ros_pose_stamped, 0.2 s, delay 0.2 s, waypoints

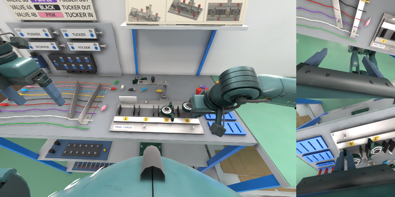R 368 -183 76, 34 0 -94, 0 100 0, 9. L 316 325 188, 0 0 -100, 0 -100 0, 110. Base. Head 2 44. Camera 111 2 406, 72 2 -70, 3 -100 0
right_pose: {position: {x: 0.3675, y: -0.1825, z: 0.0762}, orientation: {x: 0.000, y: 0.985, z: -0.001, w: 0.173}}
right_gripper: {position: 0.0091}
left_pose: {position: {x: 0.3159, y: 0.3253, z: 0.1879}, orientation: {x: 1.000, y: 0.000, z: -0.002, w: 0.001}}
left_gripper: {position: 0.1100}
base: {forward: 0.0000, left: 0.0000, turn_left: 0.000}
head: {pan: 0.030, tilt: 0.772}

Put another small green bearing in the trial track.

right_pose: {position: {x: 0.3666, y: -0.1828, z: 0.0468}, orientation: {x: 0.000, y: 0.984, z: -0.001, w: 0.176}}
right_gripper: {position: 0.0000}
left_pose: {position: {x: 0.3149, y: 0.3255, z: 0.1888}, orientation: {x: 1.000, y: 0.000, z: 0.000, w: 0.000}}
